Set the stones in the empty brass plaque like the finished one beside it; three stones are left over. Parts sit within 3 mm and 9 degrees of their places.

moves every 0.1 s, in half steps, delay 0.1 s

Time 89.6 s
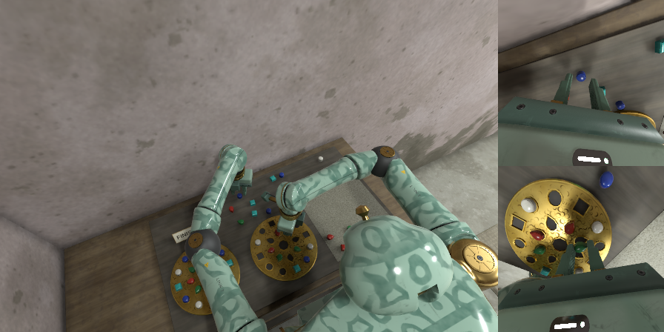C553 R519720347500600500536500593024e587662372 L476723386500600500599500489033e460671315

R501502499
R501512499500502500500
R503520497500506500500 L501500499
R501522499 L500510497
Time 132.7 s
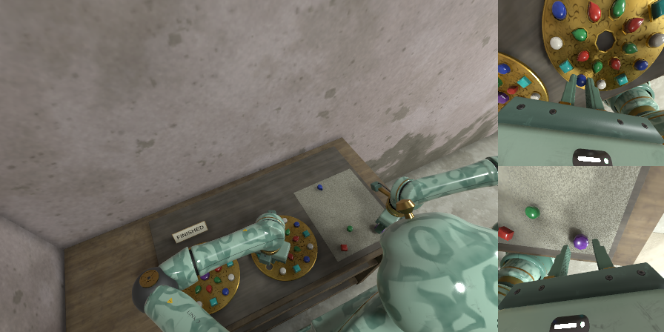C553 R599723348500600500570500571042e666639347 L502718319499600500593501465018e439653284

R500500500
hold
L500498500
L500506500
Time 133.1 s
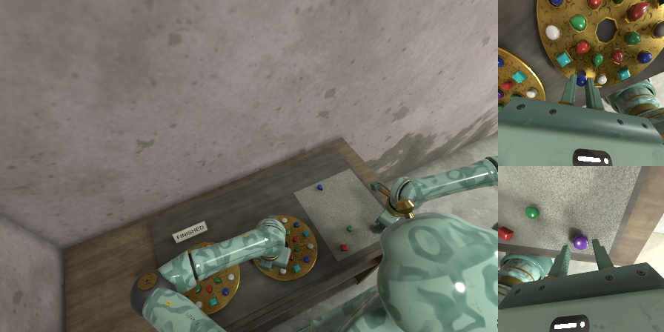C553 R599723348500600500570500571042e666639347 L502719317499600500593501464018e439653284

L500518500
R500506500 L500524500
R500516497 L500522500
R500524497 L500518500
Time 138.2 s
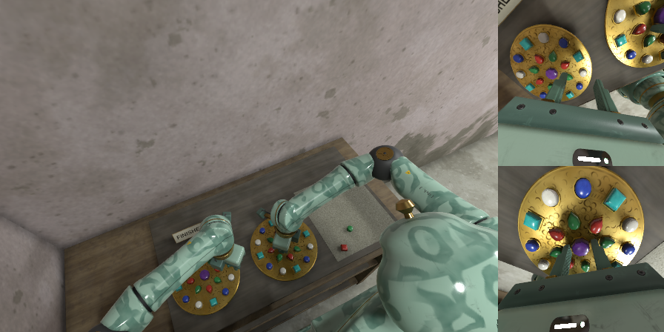C553 R515726336500600500536500593038e579646359 L470705314499600500593500464050e426643258

R501496499
R501482499
R504466502500500500512
R522460509
R545462518
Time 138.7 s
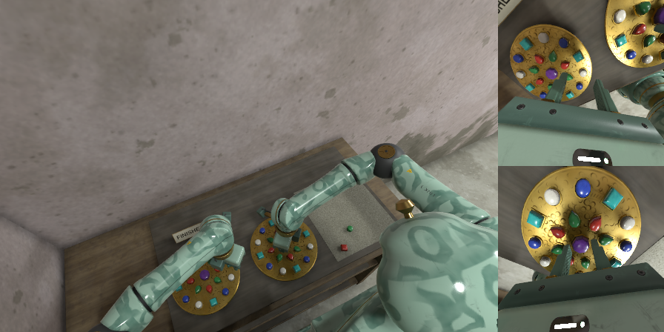C553 R516723336500600500536500593042e580644360 L470705314499600500593500464050e426643258

R567464528
R579464535
R585464538
R588466538
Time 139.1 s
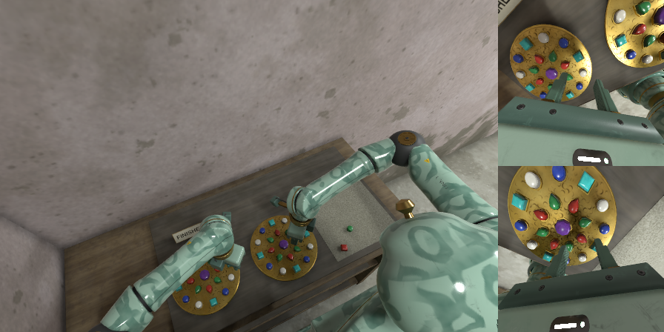C553 R530714342499600500536500593050e598636366 L470705314500600500593500464050e426643258

R589470537
R589472537
R588474538
R582478535
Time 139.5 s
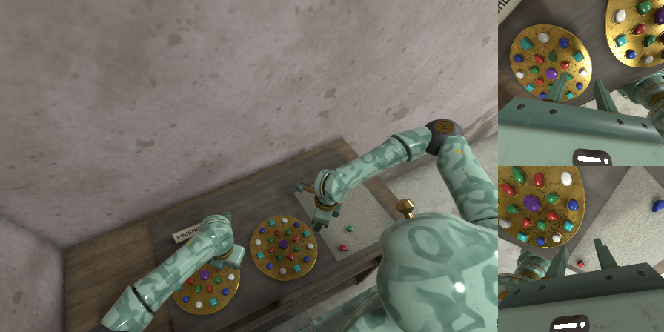C553 R549708350499600500536500593050e619631367 L470705314500600500593500464050e426643258

R568488529
R550496522501498499500
R528500512
hold
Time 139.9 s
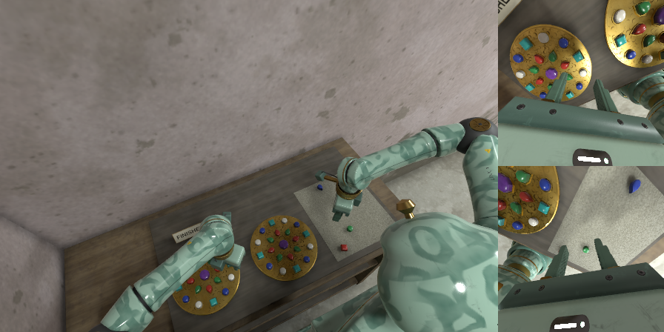C553 R561705355499600500535500594050e631631365 L471705314499600500593500464050e426643258

hold
R500498500
hold
hold
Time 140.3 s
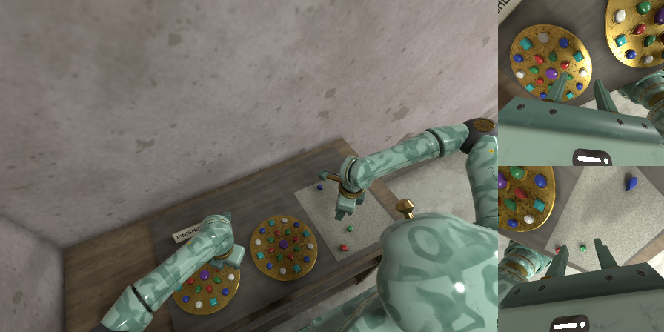C553 R562705355500600500535500594050e631631365 L470705314499600500593500464050e426643258

hold
hold
hold
hold
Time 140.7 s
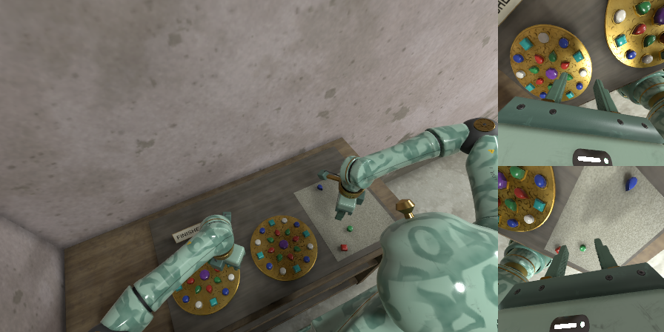C553 R562705355500600500535500594050e631631365 L470705314499600500593500464050e426643258

hold
hold
hold
hold
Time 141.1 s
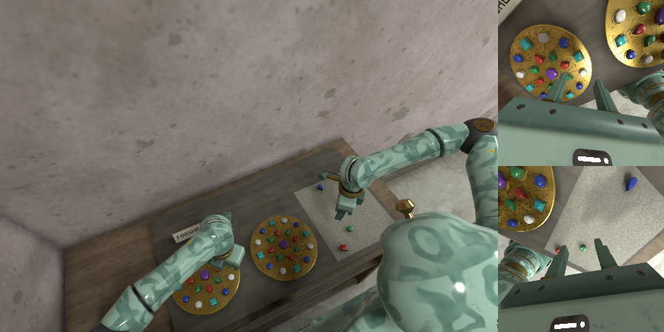C553 R562705355500600500535500594050e631631365 L470705314499600500593500464050e426643258

done
